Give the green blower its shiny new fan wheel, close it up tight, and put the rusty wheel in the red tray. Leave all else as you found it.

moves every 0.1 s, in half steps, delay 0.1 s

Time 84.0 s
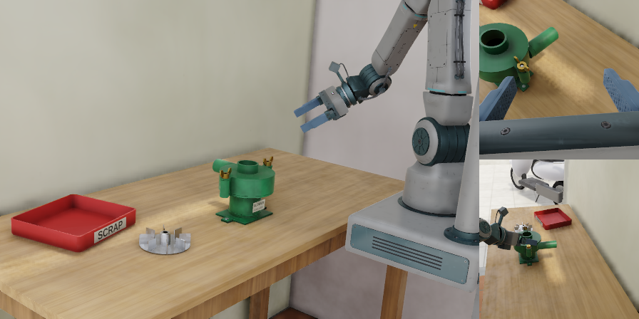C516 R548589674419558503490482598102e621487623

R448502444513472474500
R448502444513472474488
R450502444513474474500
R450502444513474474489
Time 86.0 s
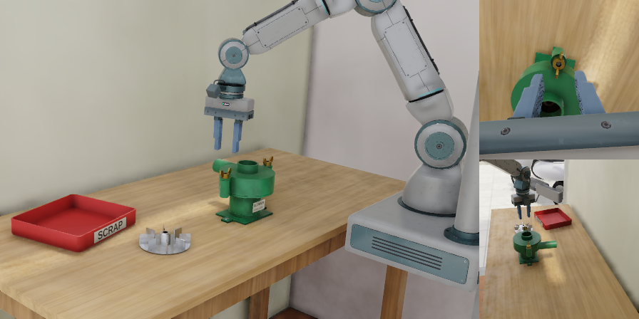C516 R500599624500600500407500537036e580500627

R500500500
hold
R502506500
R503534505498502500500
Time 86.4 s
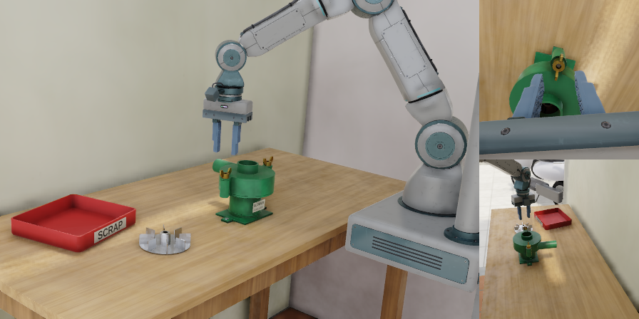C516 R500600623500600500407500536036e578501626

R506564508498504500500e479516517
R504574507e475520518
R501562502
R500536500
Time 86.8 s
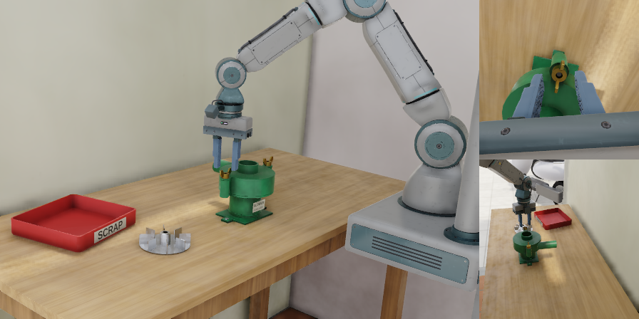C516 R501611625501600499407501537036e574503629

R500514500
hold
R502498500500500502464
hold
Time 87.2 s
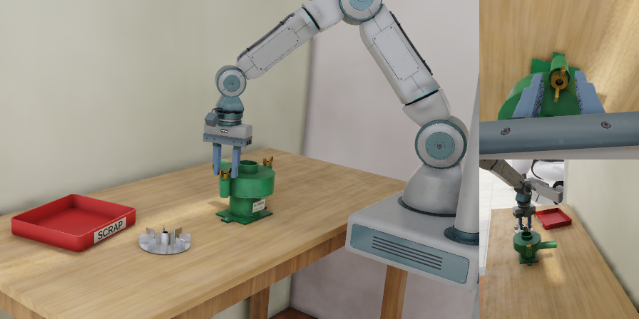C516 R501615625500600500407501537036e572505630

hold
hold
R500500500500492500500
R500500500500454500500
R500500500500412500500
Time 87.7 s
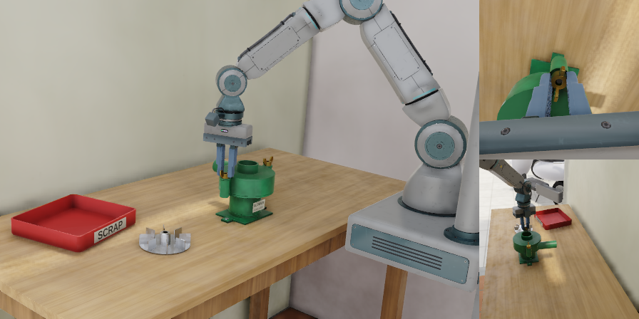C516 R501615625500600499407500536017e573505630

R500500500500388500500
R500500500500390500500e501510537
R500500500500428500500
R500500500500470500527
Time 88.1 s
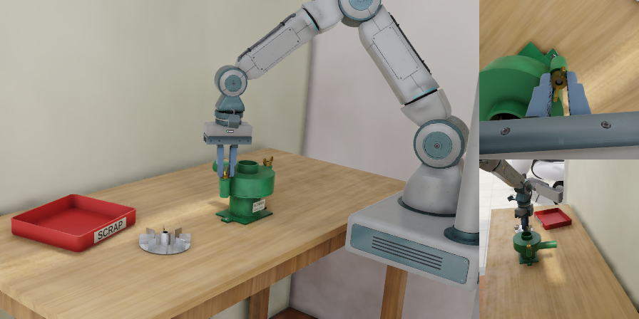C516 R501614624500600500405500468016e573506635

hold
hold
hold
R500498500
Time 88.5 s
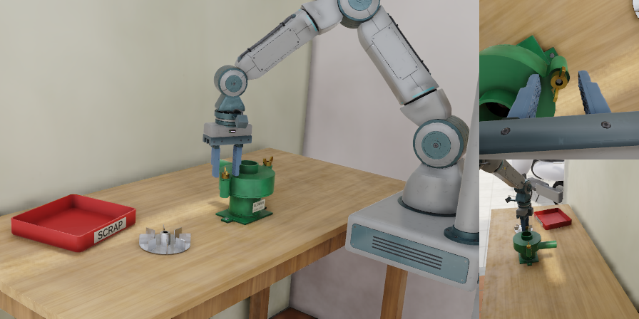C516 R501615624500600500410500456043e573507637

R491488502
R483480502
R485484500
R494494500
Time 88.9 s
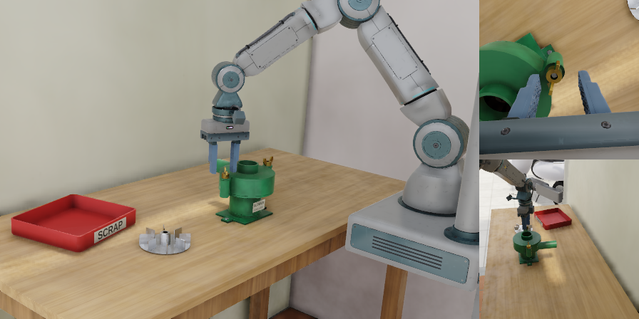C516 R498612625500600500410500456043e572507637

hold
hold
R484500513500504500500
R467500523500508500500
R455500513500510500500
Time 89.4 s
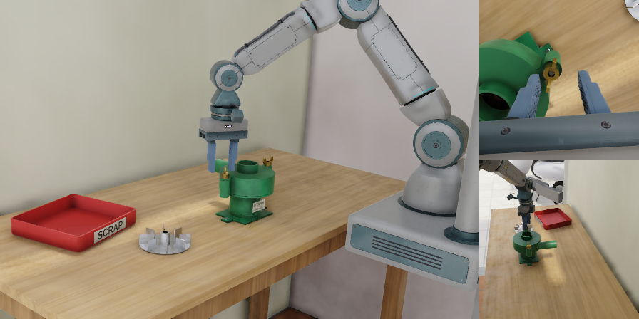C516 R497612625500600500410500457043e572508637

R456500493500510500500
R471498468500512502500
R491498452500512502500
R520498447500512500500
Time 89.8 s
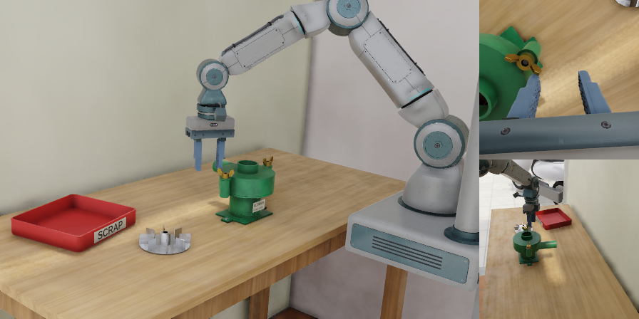C516 R489612625500600499407500464044e566512636

R538498454500512500500
R547500477500512500500
R548500506500512500500
R532500535500512500500e527486515
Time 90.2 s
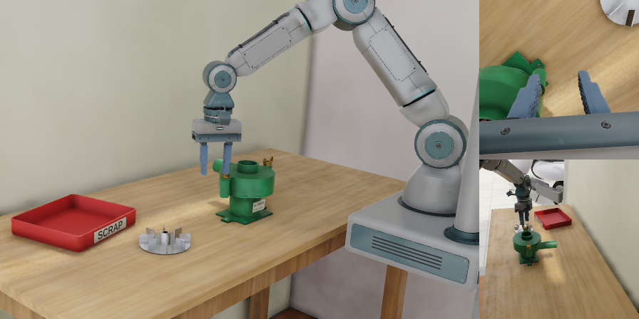C516 R495611617500600500404500472043e569508631

R511498554500512500500
R484500562500512500500
R465500555500512498500
R455500532500512500500
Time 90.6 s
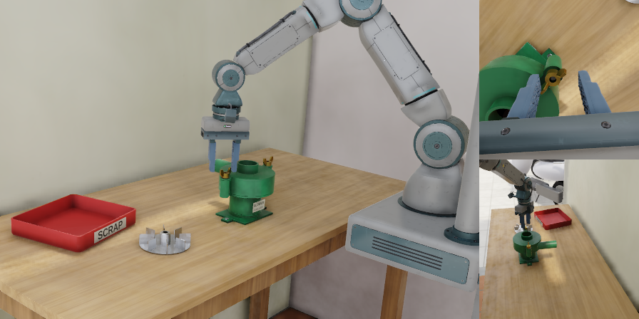C516 R498611625500600500402500480043e573506635

R453500505500510500500
R465498475500510500500
R481498452500512500500
R508498442500512500500
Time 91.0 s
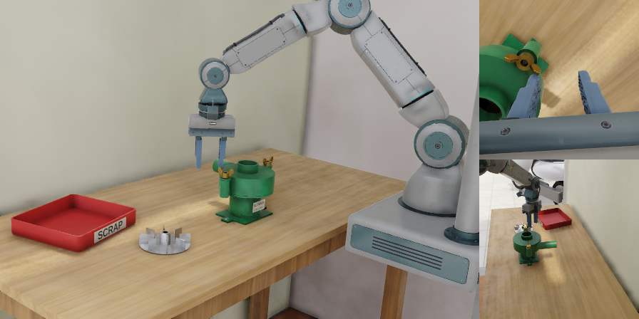C516 R490611628500600499401500488043e567511635

R530498446501512502500
R543500470501512502500
R546500499500512500500
R538500530499512498500
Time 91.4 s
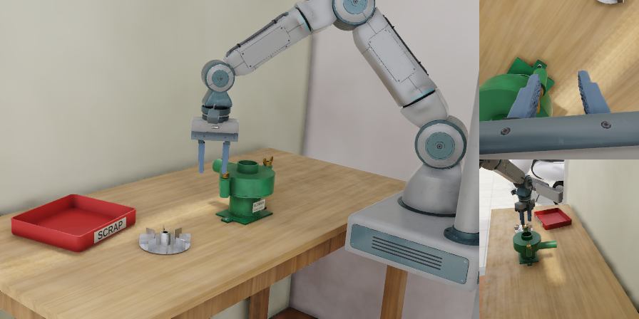C516 R494611618499600500400499497043e569508630

R522500553499512498500
R498498564500512500500e505506530
R478498563500512500500e490516531
R461500540500510500500
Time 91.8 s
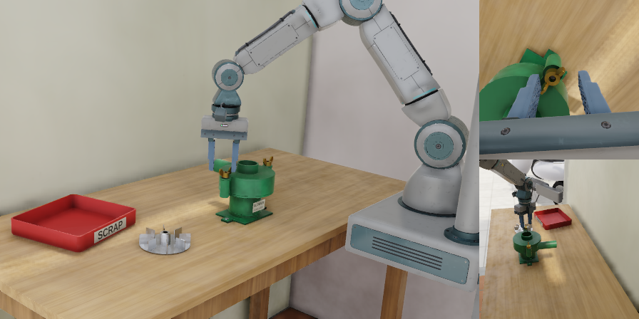C516 R498611626500600500400500505044e573506633

R454500511500510500500
R460500478502512500500
R474500454502512500500
R499500440500512500500
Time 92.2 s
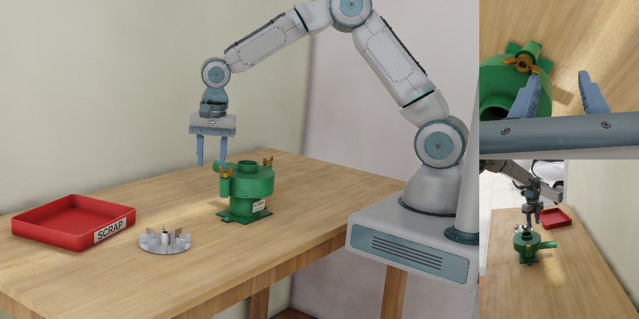C516 R490611630500600500401500513043e568510634

R519498443500512500500
R536498464500512500500
R546498491500510500500
R544500523498512500500
